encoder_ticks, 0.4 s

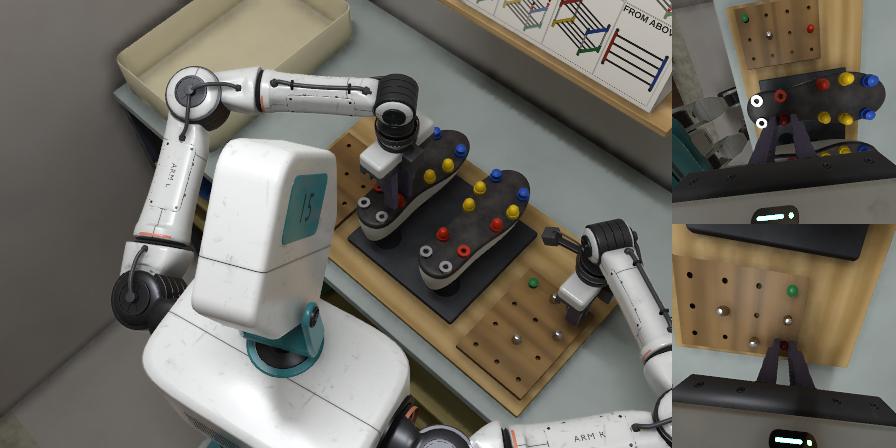R joints 98 56 -105 99 93 -81 -34, 474 -301 39, 1 0 -100, 97 -24 1, 16. L joints 115 18 -100 87 114 -89 -37, 459 51 186, 0 0 -100, 97 -24 0, 25. Torso joints 294. Base. Camera -190 -328 1344, 40 33 -85, 52 -85 -8
3166,2682,857,3174,3108,1123,1663,16,3355,2255,906,3041,3341,1032,1626,25,294,0,0,2048

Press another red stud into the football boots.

3204,2682,854,3175,3133,1097,1661,0,3372,2252,921,3016,3357,1001,1612,25,293,0,0,2048
